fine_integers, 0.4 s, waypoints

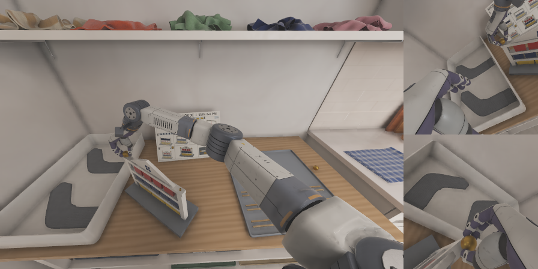R 654 116 242, -2 -1 -100, 44 90 -2, 18, tips 13 31 124, 23 63 125, 6 65 125, -10 43 56, -22 41 51. L 414 347 429, 0 0 -100, -97 26 0, 96, tips 15 12 123, 21 -106 124, 4 -106 125, -13 -107 122, -28 -104 102. Base. Head -22 35. Camera 132 -32 645, 76 -30 -57, -37 -93 0
65404,11603,24216,-7070,-30396,169,1843,1298,3054,12442,2339,6279,12528,590,6516,12508,-1002,4301,5591,-2176,4140,5117,41425,34725,42921,-19079,24895,1,9600,1507,1200,12308,2107,-10566,12423,400,-10619,12530,-1252,-10690,12154,-2812,-10438,10221,0,0,0,-3772,6119

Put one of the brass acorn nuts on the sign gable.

65449,11837,24043,-18275,-25330,243,372,1549,4059,12147,2269,5848,12412,645,5884,12324,-1014,4329,5567,-2136,4139,5120,41402,34694,42897,-19078,24890,13,9600,1507,1200,12308,2107,-10565,12424,400,-10619,12530,-1252,-10691,12154,-2812,-10438,10221,1,-1,-2,-3767,6122
